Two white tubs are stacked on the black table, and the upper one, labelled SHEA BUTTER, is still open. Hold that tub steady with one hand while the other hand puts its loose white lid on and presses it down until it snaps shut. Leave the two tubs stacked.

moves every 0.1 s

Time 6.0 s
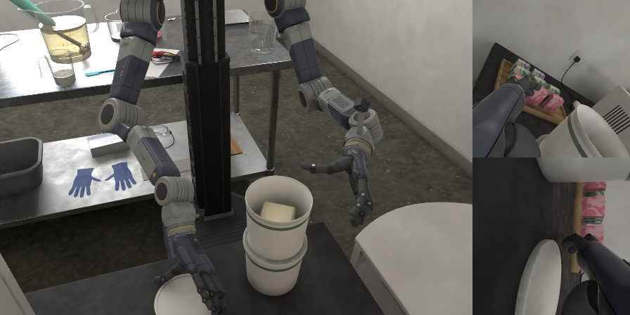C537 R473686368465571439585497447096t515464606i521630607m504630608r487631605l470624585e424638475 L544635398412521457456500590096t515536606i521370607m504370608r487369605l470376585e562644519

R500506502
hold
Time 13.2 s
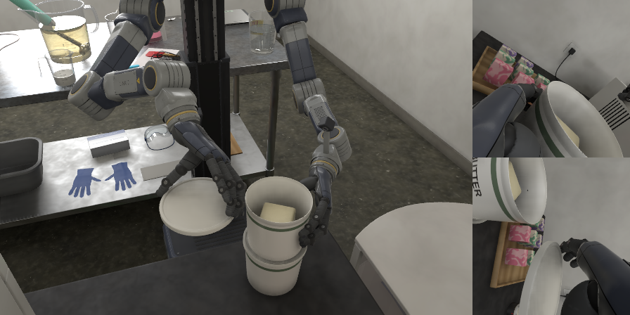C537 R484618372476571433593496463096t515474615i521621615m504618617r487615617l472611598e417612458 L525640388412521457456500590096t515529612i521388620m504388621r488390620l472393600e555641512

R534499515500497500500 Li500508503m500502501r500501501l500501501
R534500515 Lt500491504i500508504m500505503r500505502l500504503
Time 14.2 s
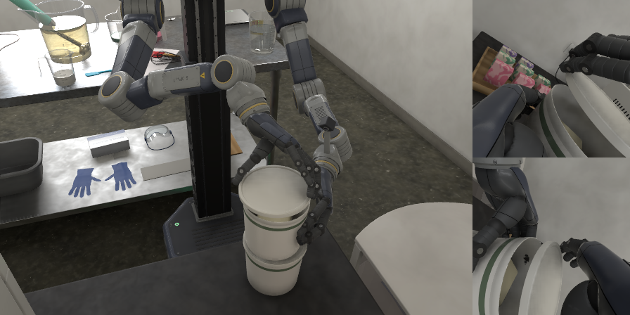C537 R519622385482571432596496471096t515474615i521621615m504618617r487615617l472611598e436611455 L525640388412521457456500590096t515520618i521392623m504394625r488397622l472399604e555641512

R507505504 Lt500501499i500503501m500499500r500499500
R503502503 Lt500500499i500501500m500499500
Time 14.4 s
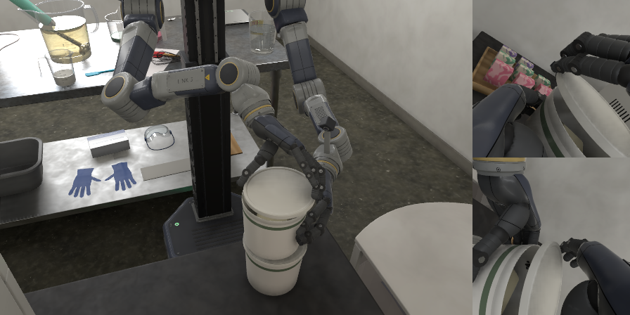C537 R521623386482571432596496471096t515474615i521621615m504618617r487615617l472611598e437611455 L525640388412521457456500590096t515522618i521394624m504395625r488396622l472399604e555641512

Lt500501499r500499500
hold
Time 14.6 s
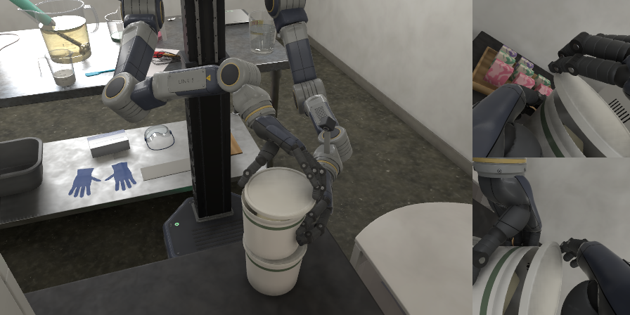C537 R521624386482571432596496471096t515474615i521621615m504618617r487615617l472611598e437611455 L525640388412521457456500590096t515523617i521395624m504394625r488396622l472399604e555641512

Li500499500
Lr500499500
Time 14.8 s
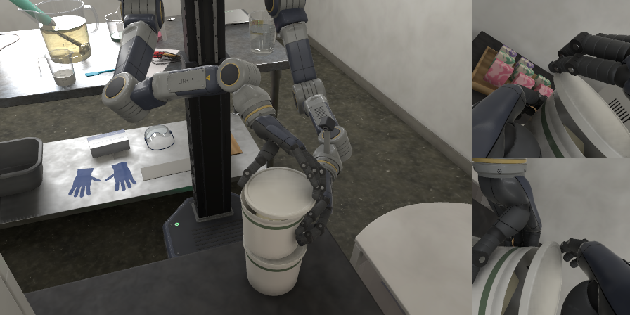C537 R521624386482571432596496471096t515474615i521621615m504618617r487615617l472611598e437611455 L525640388412521457456500590096t515524616i521396625m504394625r488395622l472399604e555641512

Lt500496502
L499499502t500493503i499500500m500501500
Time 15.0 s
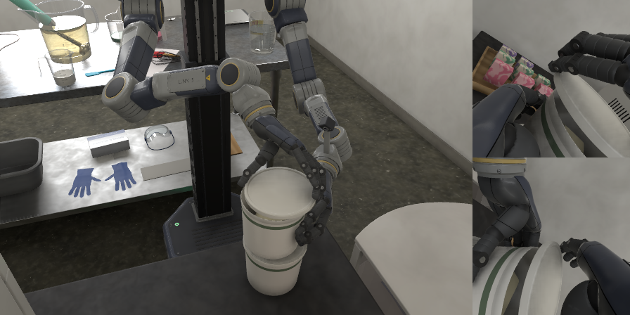C537 R521623386482571432596496471096t515474615i521621615m504618617r487615617l472611598e437611455 L525640388412521457456500590096t515524616i521395624m504394625r487395622l472399604e555641512

Lt500491504i500505502m500503501
Lt500487505i500509503m500504501r500501500
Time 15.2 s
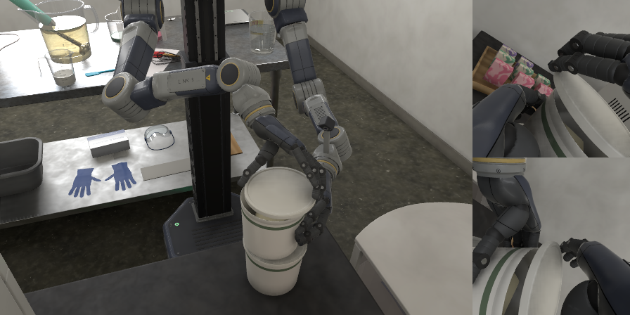C537 R521623386482571432596496471096t515474615i521621615m504618617r487615617l472611598e437611455 L525640389412521457456500590096t515521617i521394624m504395625r487394622l472399604e555642512

Li500510503
L499499501m500503500
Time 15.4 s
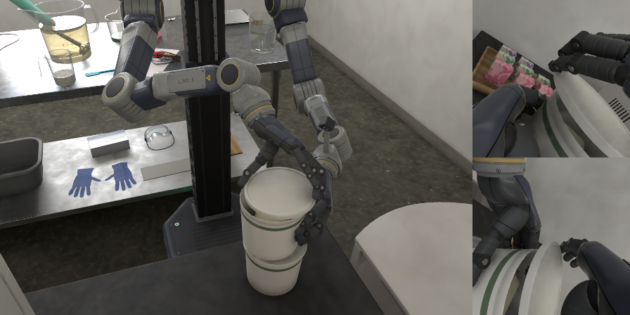C537 R521624386482571432596496471096t515474615i521621615m504618617r487615617l472611598e437611455 L525640388412521457456500590096t515519618i521395625m504396626r487395622l472399604e555642512

Lm500503500r500501500
R498500502499500501500
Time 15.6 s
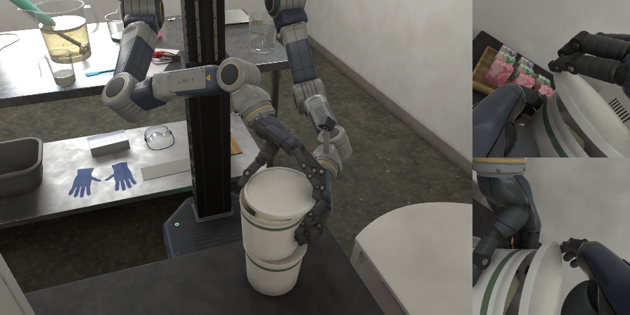C537 R521623386482571432596496471096t515474615i521621615m504618617r487615617l472611598e437611455 L525640388412521457456500590096t515519618i521396625m504397626r488396622l472399604e555642512

R496502502 Lr500501500
R494503503500500501500 Lr500501500
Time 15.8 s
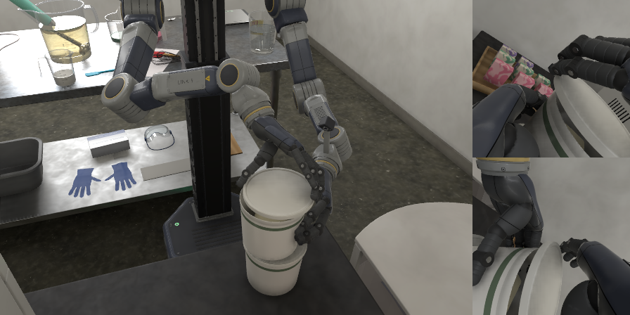C537 R520624386481570432596497471096t515474615i521621615m504618617r487615617l472611598e436612455 L525640388412521457456500590096t515519618i521395625m504397626r488396622l472399604e555642512

R493503503500500502500
R494503502
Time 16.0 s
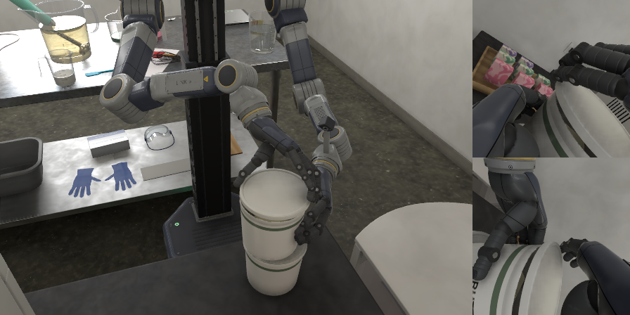C537 R519625387481570432596498471096t515474615i521621615m504618617r487615617l472611598e435612456 L525640388412521457456500590096t515519618i521395625m504397626r488397622l472399604e555642512

R497503501
R499503501
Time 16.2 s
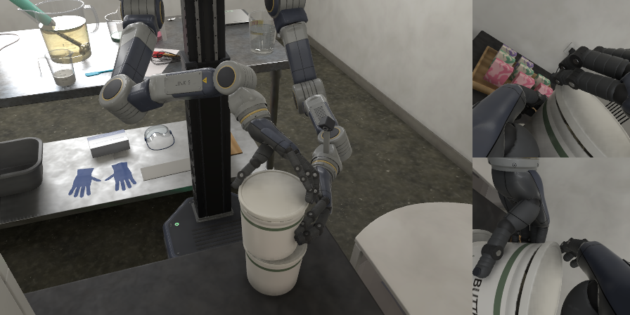C537 R518626387480570431596499471096t515474615i521621615m504618617r487615617l472611598e435613456 L525640388412521457456500590096t515519618i521395625m504397626r488397622l472399604e555642512

R500504502 Lt499492503i500510503r500501500
R500503502
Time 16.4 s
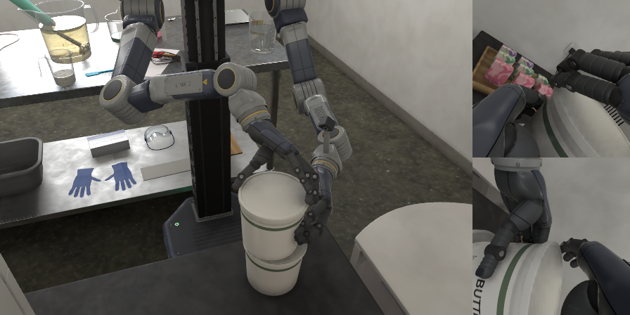C537 R518627387480570432596499471096t515474615i521621615m504618617r487615617l472611598e435614456 L525640388412521457456500590096t515519618i521396625m504397626r488397622l472399604e555642512

R500503501
R499503501
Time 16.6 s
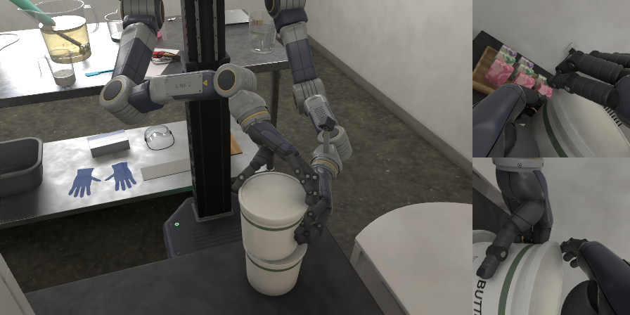C537 R518627387480570431596499471096t514474615i521621615m504618617r487615617l472611598e435614456 L525640388412521457456500590096t515520618i521396625m504397626r488398622l472399604e555642512

R499503501
R500503501
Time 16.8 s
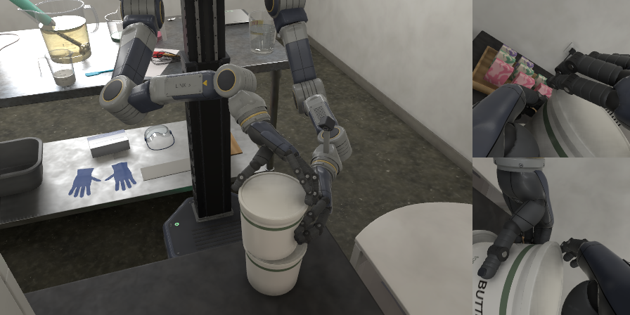C537 R518627387480570431596499471096t513474615i521621615m504618617r487615617l472611598e435614456 L525640388412521457456500590096t515520618i521396625m504397626r488398622l472399604e555642512

hold
hold
R498501500
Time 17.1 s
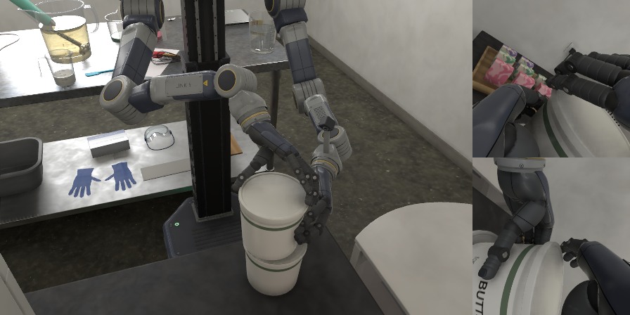C537 R518628387480570431596499471096t513474615i521621615m504618617r487615617l472611598e435614456 L525640388412521457456500590096t515520618i521396625m504397626r488398622l472399604e555642512

R497499499
R496499499
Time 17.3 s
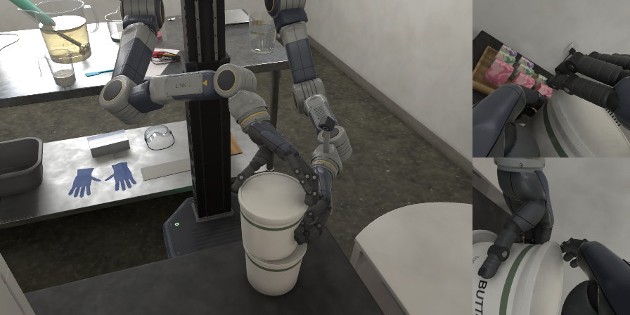C537 R518627387480570432596499471096t514474615i521621615m504618617r487615617l472611598e435614456 L525640388412521457456500590096t515520618i521396625m504397626r488398622l472399604e555642512

R496499499 Lt500492503i500508502r500501500
R498500500t501503501i500490505m500498501r500498501l500498501
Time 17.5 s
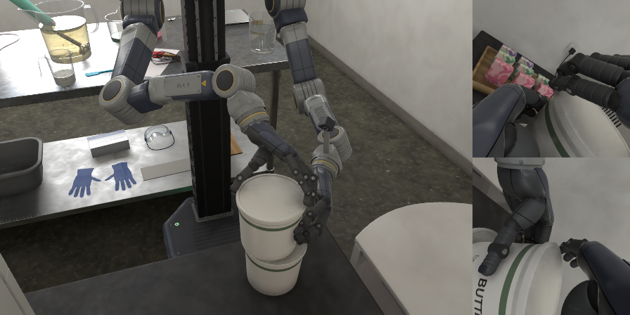C537 R517627386480570432596499471096t514474615i521620616m504618617r487615617l472611598e434614456 L525640388412521457456500590096t515519618i521398625m504399626r488398622l472399604e555642512

hold
R501501502 Lr500501500
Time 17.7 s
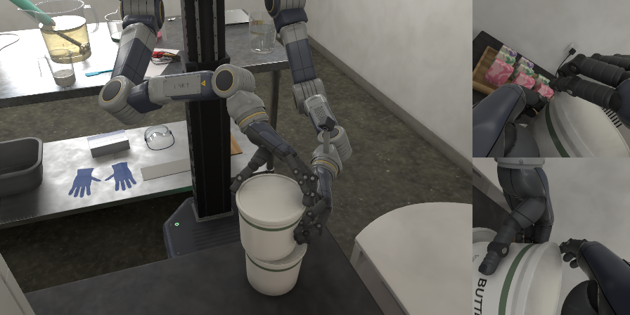C537 R517627386480570432596499471096t514475615i522620616m504616618r488613618l472609599e434614456 L525640388412521457456500590096t515520618i521398625m504399626r488399622l472399604e555642512

R502502502 Lt501492503
Lr500501500
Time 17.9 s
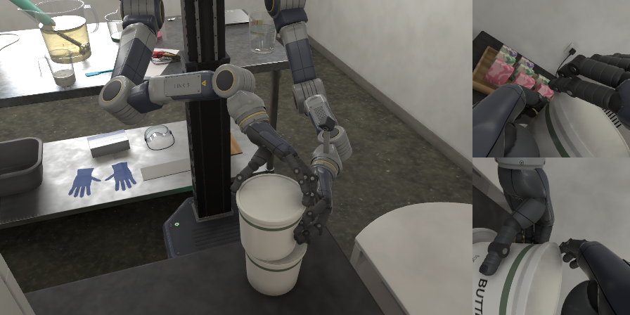C537 R517627387480570432596499471096t514475616i522620616m504616618r488613618l472609599e434614456 L525640388412521457456500590096t515520618i521398625m504399626r488399622l472399604e555642512

Lr500501500
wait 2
R503500501 L500499502
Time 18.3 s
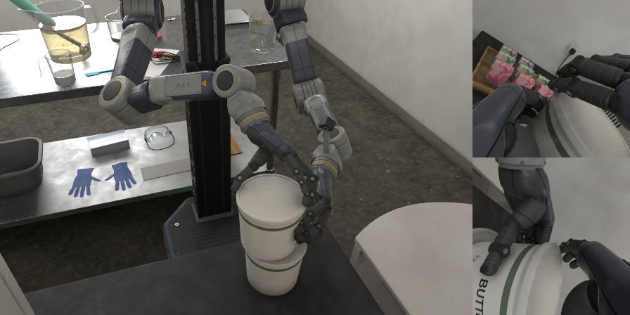C537 R517628387480570432596499471096t513475616i522620616m504616618r488613618l472609599e435614456 L525640388412521457456500590096t515519618i521398625m504399626r488400622l472399604e555642512

R505500501 L502499502
R508500502t503503501i498490504 L505499502
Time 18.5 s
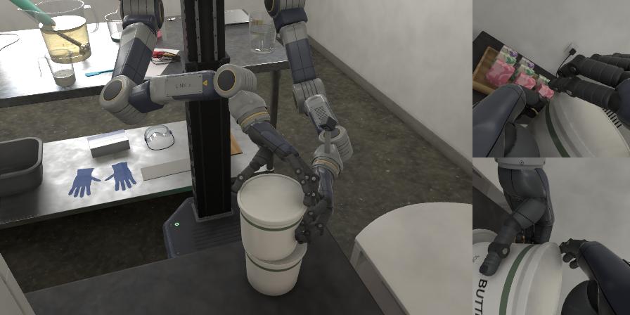C537 R518627387480570432596499471096t513475616i522620616m504616618r488613618l472609599e435614456 L525640388412521457456500590096t515519618i521398625m504399626r488400622l472399604e555642512

R509500502 L507499502
R509500502 L506499502
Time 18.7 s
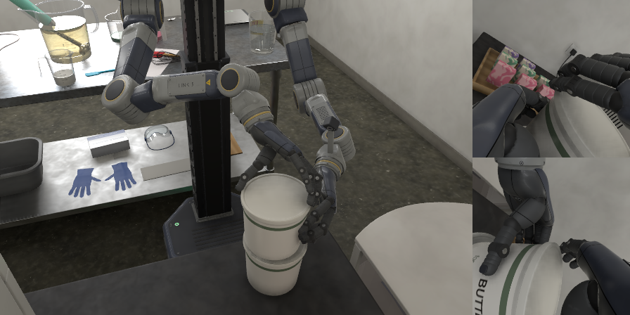C537 R520627387480570432596499471096t514476616i521620616m504616618r488613618l472609599e436614456 L527640389412521457456500590096t515519618i521398625m504399626r488400622l472399604e556641512

R507501501 L504499502
R505501501 L502499502
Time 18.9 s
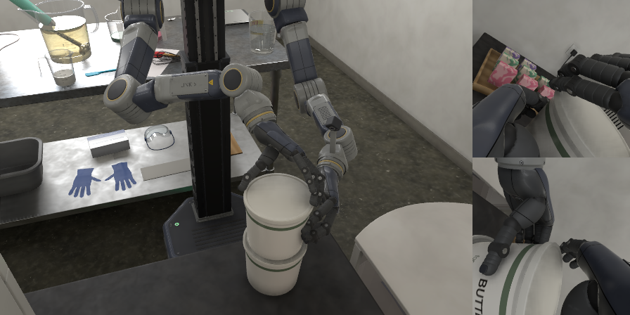C537 R521627387480570432596499471096t514476616i521620616m504616618r488613618l472609599e437613456 L528640389412521457456500590096t515519618i521398625m504399626r488400622l472399604e556641512

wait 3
Rt501501500i499495502
Rt499500500i500500501
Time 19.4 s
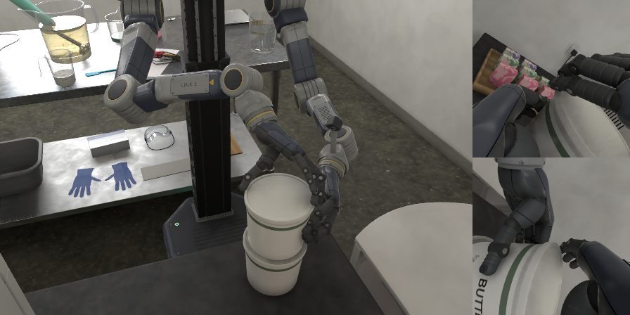C537 R521627387480570432596499471096t514475616i521621615m504616618r488613618l472609599e438613456 L529640389412521457456500590096t515519618i521398625m504399626r488400622l472399604e556641512

Rt500498499i500501499m500502499r500502499l500502499
Rt499497498i500502498m500503498r500503498l500503498 Lt501493502i500507502r500501500
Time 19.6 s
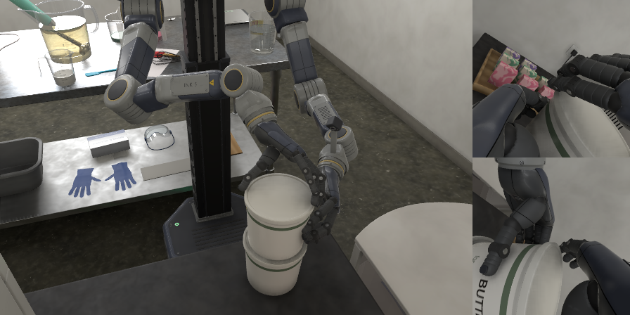C537 R521628387480570432596499471096t513474615i521622615m504617618r487614618l472610598e438613456 L529640389412521457456500590096t515519618i521398625m504399626r488400622l472399604e556641512

Rt500496497i500503496m500505496r500505497l500504497
Rt501493495i500507494m500509494r500512491l499510491
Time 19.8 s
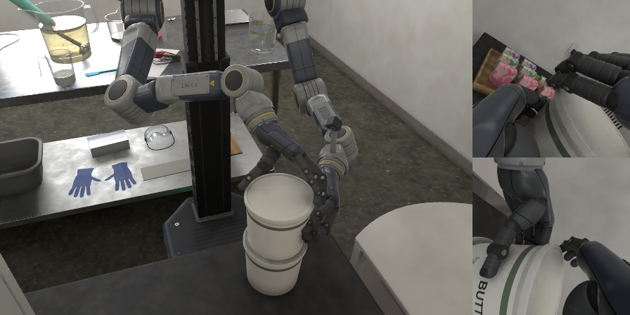C537 R522628387480570432596499471096t512471613i521624613m504620616r487617616l472613596e438613456 L528640389412521457456500590096t515518619i521398625m504399626r488401622l472399604e556641512

Rt503493493i500506495m500509494l499510491
Rt502496496 Lt500497501i500507502
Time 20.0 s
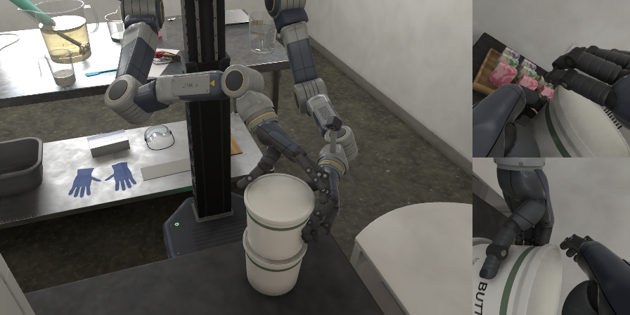C537 R522628387480570432596499471096t514467610i521628609m503625612r487624611l471619590e438613456 L528640389412521457456500590096t516518619i521398625m504399626r488401622l472399604e556641512

Ri500501499r500505495l499505495 Lt500498501i500506502
Rr500503497 Li500505501m500499500r500499500
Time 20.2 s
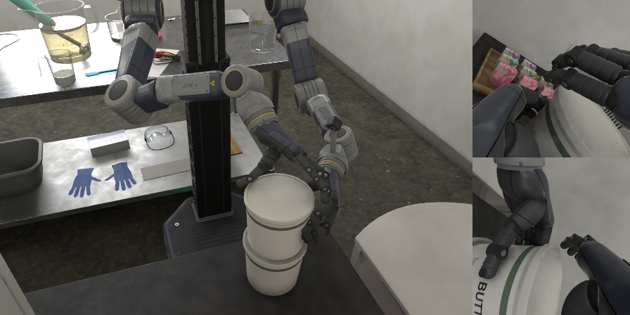C537 R522628387480570432596499471096t515465608i521629609m503628611r487627607l470622587e438613456 L529640389412521457456500590096t515519618i521398626m504399626r488401622l472399604e556641512

R499496502499500499500i500499500m501501499 Lt500498501
R499489502500500497500 Lt500495502i500505501r500501500
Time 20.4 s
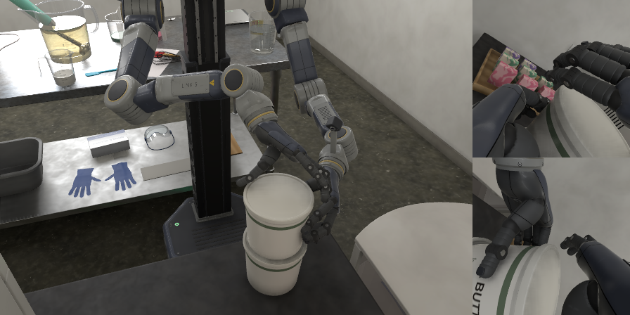C537 R522627387481570431596497471096t515466608i521628609m504628610r487628606l470623585e438614456 L529640389412521457456500590096t515522617i521400626m504398626r488400622l472399604e556641512

R499487502 Lt500491503m500501500
R500489503 Lt501489504
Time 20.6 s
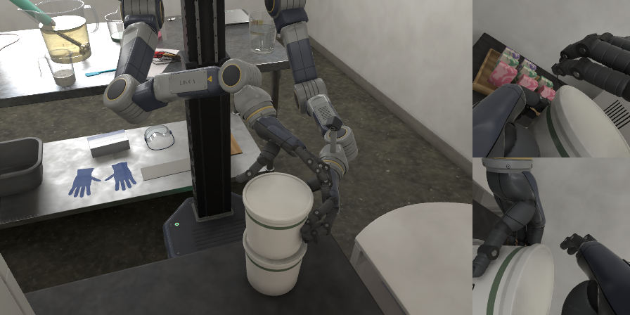C537 R521624387482571432596496471096t515466608i521628609m504628610r487628606l470624585e437613456 L528640389412521457456500590096t515522617i521401626m504398626r488401622l472399604e556641512

R500494503 Lr500499500
R500497502 Lt501492503i500501500
